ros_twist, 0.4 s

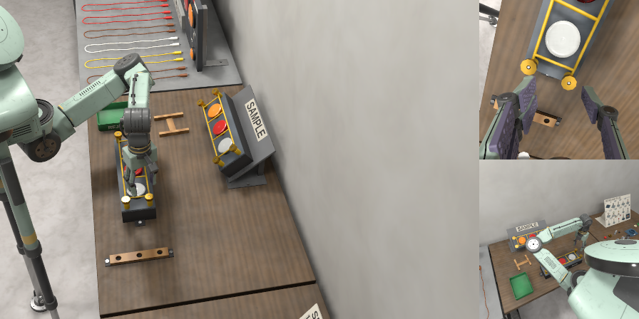R 429 -304 153, 0 0 -100, 100 3 0, 57. Base. Camera -49 -1414 1423, 43 58 -70, 83 -55 6

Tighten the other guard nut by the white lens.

twist: {linear: {x: -0.066, y: 0.024, z: 0.113}, angular: {x: 0.00, y: 0.00, z: 0.00}}
gripper: {position: 0.060}
cmd_vel: {linear: {x: 0.000, y: 0.000}, angular: {z: 0.000}}
